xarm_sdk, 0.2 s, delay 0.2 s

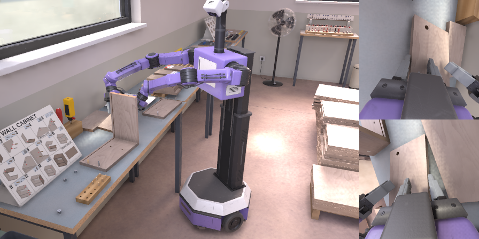R 660 -231 872, 15 55 -82, 51 -75 -42, 47. L 587 -123 869, 57 -6 -82, 52 -74 42, 47. Base. Camera 1142 1575 1663, -42 -80 -42, -89 46 1
right.set_servo_cartesian([660.4, -231.5, 872.3, -153.0, -23.3, 22.5])
right.set_gripper_position(429)
left.set_servo_cartesian([587.4, -122.8, 869.3, 152.7, -23.3, 46.4])
left.set_gripper_position(421)
base.move(0.0, 0.0, 0.0)

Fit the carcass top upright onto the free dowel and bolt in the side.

right.set_servo_cartesian([630.9, -214.2, 874.4, -150.7, -22.9, 8.0])
right.set_gripper_position(400)
left.set_servo_cartesian([591.6, -108.6, 874.4, 150.5, -23.0, 33.2])
left.set_gripper_position(399)
